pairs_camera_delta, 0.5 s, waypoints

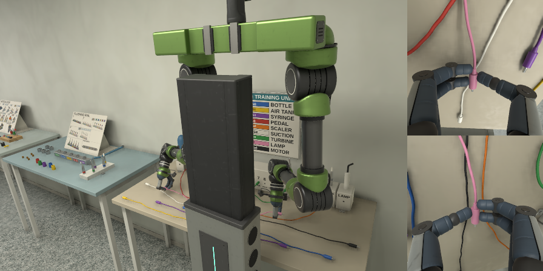R 343 370 1335, 14 85 51, 33 -53 78, 7, tips 0 -13 128, 12 11 130, -12 12 131. L -221 321 1669, 7 94 33, -55 31 -78, 7, tips 0 11 128, 12 -12 130, -12 -15 130. Base. Camera 866, -8 -94 -33

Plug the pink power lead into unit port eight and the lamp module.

R: position x=+71 y=-14 z=-3 rotation rx=+3.2 ry=-13.3 rz=-5.6 grip=-7 thumb thumb_x=+0 thumb_y=+5 thumb_z=-3 index index_x=+0 index_y=-5 index_z=-2 middle middle_x=+0 middle_y=-5 middle_z=-2 | L: position x=+105 y=-26 z=-20 rotation rx=+1.4 ry=+15.5 rz=+5.0 grip=-7 thumb thumb_x=+0 thumb_y=-5 thumb_z=-3 index index_x=+0 index_y=+5 index_z=-3 middle middle_x=+0 middle_y=+4 middle_z=-2 | base forward=+0 left=+0 turn_left=+0.0
